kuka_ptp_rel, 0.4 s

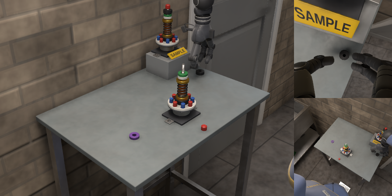R joints 121 40 -128 113 -66 15 -121, 698 -250 46, -1 0 -100, 17 -99 0, 46, tips 0 -35 159, 15 33 160, -15 33 161. Torso joints 591. Camera -57 929 686, 57 -65 -50, -75 -66 -1

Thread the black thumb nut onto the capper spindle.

PTP_REL {A1 -0.35, A2 0.07, A3 -0.24, A4 -0.38, A5 0.07, A6 -0.33, A7 -0.73}
GRIP(45.9)
